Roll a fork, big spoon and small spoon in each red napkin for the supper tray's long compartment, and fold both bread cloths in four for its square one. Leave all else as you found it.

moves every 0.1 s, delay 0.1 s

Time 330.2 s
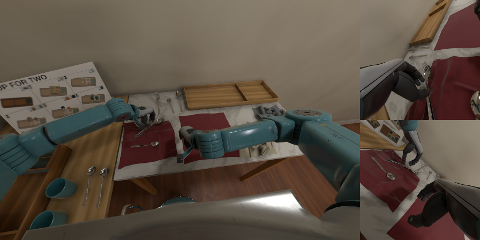C552 R506622311491600499470498595054t515512624i521581625m504582625e590571300 L460627345500600500458500409022t515472625i521435625m504435625e395568274

R500500500 L500500500
hold
hold
hold
L499502501500501500500t500499500i500501500m500501500
L499505502t500498500i500502500m500502500
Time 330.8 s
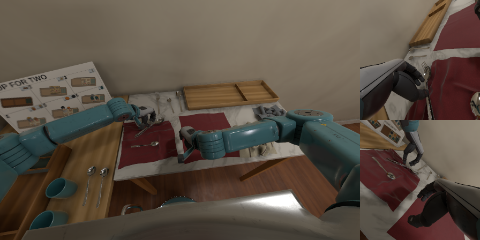C552 R506622311491600499469498595054t515512624i521581625m504582625e591570300 L460627345500600500458500409022t515472625i521435625m504435625e396568275

L499508503500502500500t501494498i500503499
L499509503500502500500t500499500i500502500
L499509502500502500500t500494498i500503499m500502499
L499508501t501489497i500507498m501504498
L499508499t501485495i499508497m501505498
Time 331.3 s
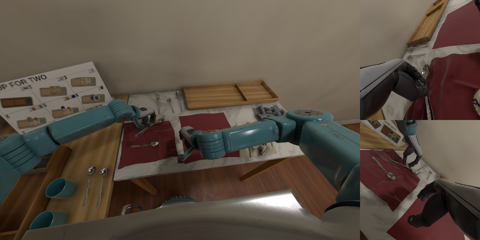C552 R506622311491600499469498595054t515512624i521581625m504582625e591570300 L460630346501600501455501411015t515468624i521438625m504437625e397569275

L499510499t501490497i499506498m500503499
L499510499t499511503i500493503m500497502
L499508498i501489505
L499508498i501487505
Li501485505
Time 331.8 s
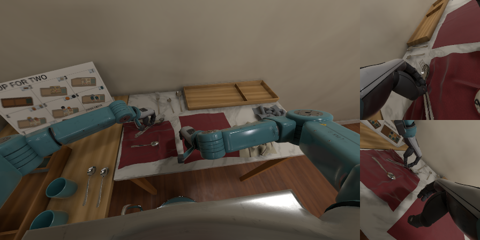C552 R506622311491600499469498595054t515512624i521581625m504582625e591571300 L460631347501600501454502411008t515465623i520446622m504438625e397570275

Li502483505
Li502482505
Li502480505
Li502479505
Li502479505
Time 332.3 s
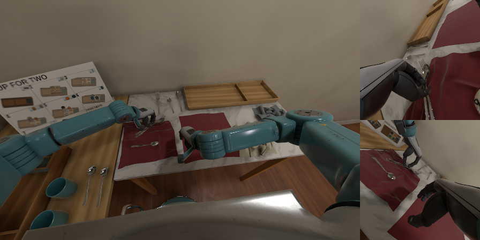C552 R506622311491600499469498595054t515512624i521581625m504582625e591571301 L460631347501600502454502411015t515470624i521443623m504437625e397569275

L500509498499500501500i502480504
L500506499i501479504
L499502499
L499496499
L500493500499497501500
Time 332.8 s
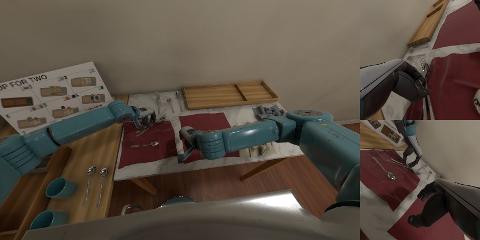C552 R506622311491600499469498595054t515512624i521581625m504582625e591571300 L460630346501600501454502411023t515470624i522427628m504437625e396569275

L500491500500493500500i500502499
L500493499500488500500i499513498
L500497500499484500500i499514497
L501499500499483500500i499510498
L500499500500482500500
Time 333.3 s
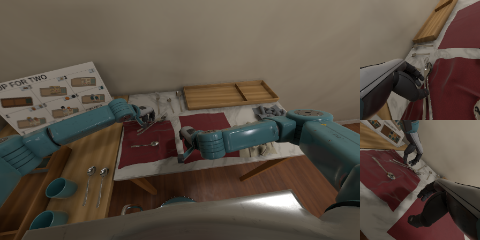C552 R506622311491600499469498595054t515512624i521581625m504582625e591570300 L460627346500600500469500405021t515470624i521432627m504437625e397570274

L500499500501482500500e508505503
L500500500500482500500i500501500
L501500500500482500500m500499500
L500500500500482500500
L500500500500482501500
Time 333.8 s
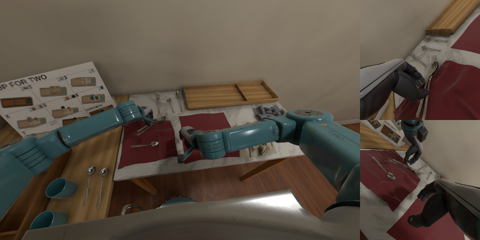C552 R506622311491600499469498595054t515512624i521581625m504582625e591570300 L460627346501600501505501400018t515470624i521436626m504437625e403574276

L500501500500482501500
L501501500500482500500
L500501500500482500500
L500502500500482500500t500501500i500499500
L500502500500482500500e515503506
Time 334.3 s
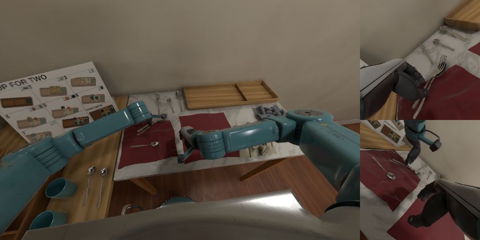C552 R506622311491600499469498595054t515512624i521581625m504582625e591570300 L460627346501600501538500407019t515470624i521437626m504436625e411578278

L500502500500482500500
L500501500500482501500
L500502500500484501500
L500501501500488500500
L500501500500493500500
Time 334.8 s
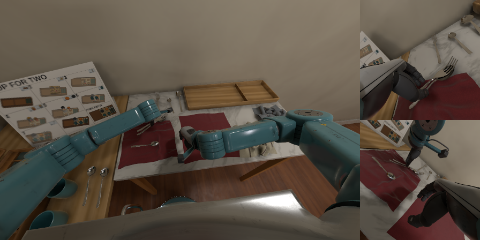C552 R506622311491600499469498595054t515512624i521581625m504582625e591570300 L460628346500600501565501424020t515471624i521436626m504436625e418580281

L500500500500497500500
hold
hold
L502501502500501500500t500501500i500499500m500499500
L503502504500502500500t500503500i500498500m500497500
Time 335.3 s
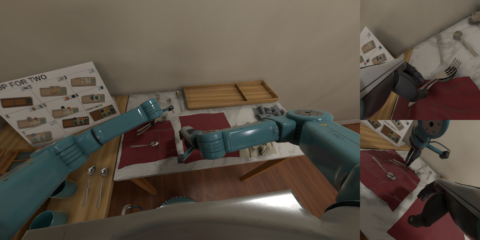C552 R506622311491600499469498595054t515512624i521581625m504582625e591570300 L460628346500600501568500427020t515471624i521436626m504436625e419580281

L504502507500502500500i500498500
L505503508500503500500i500498500m500497500
L505504508500503500500t500501500i500498500
L505505506500502500500t500501500
L503505503500501500500
